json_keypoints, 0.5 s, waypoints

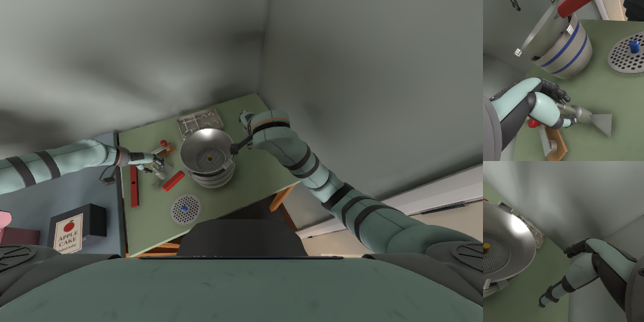R 428 -12 234, 20 6 -98, 95 26 20, 81, tips 13 -10 103, 18 89 104, 3 90 105. L 378 339 75, 0 0 -100, -50 87 0, 25, tips 12 -20 105, 20 -58 106, 5 -58 106. Base. Camera 94 2 640, 49 0 -87, 0 -100 0
{"right": {"points": [404.6, -18.2, 351.9, 380.5, -24.4, 224.2, 475.6, 1.3, 244.6], "thumb": [12.7, -10.4, 103.3], "index": [17.8, 89.0, 104.3], "middle": [3.4, 89.6, 105.3]}, "left": {"points": [377.1, 339.1, 195.2, 366.2, 358.7, 75.2, 388.9, 319.4, 75.3], "thumb": [12.2, -20.1, 104.8], "index": [20.4, -58.1, 105.6], "middle": [5.4, -58.2, 105.7]}, "base": [0.0, 0.0, 0.000]}

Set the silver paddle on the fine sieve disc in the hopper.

{"right": {"points": [404.5, -18.0, 351.9, 380.4, -24.2, 224.2, 475.5, 1.5, 244.6], "thumb": [12.6, -10.3, 103.3]}, "left": {"points": [377.0, 339.3, 195.5, 371.6, 349.7, 75.5, 383.5, 329.1, 75.5], "thumb": [13.1, -31.6, 104.9], "index": [20.4, -46.0, 105.8], "middle": [5.4, -46.8, 105.8]}}
